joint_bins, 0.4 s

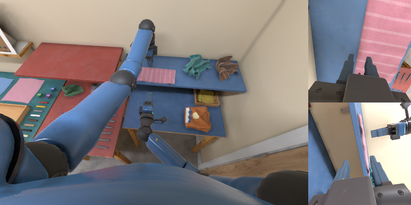R joints -55 -1 100 -75 -56 -16, 504 75 1131, 99 2 -12, 12 0 99, 48. L joints -9 61 43 3 -101 -81, 731 99 1178, 4 -5 -100, -100 2 -4, 28. Torso joints 844. Base. Camera 98 7 1754, 51 6 -86, 11 -99 0

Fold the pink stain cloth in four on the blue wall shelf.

126 130 122 121 128 135 138 128 134 112 129 128 128 75 128 128 128 128
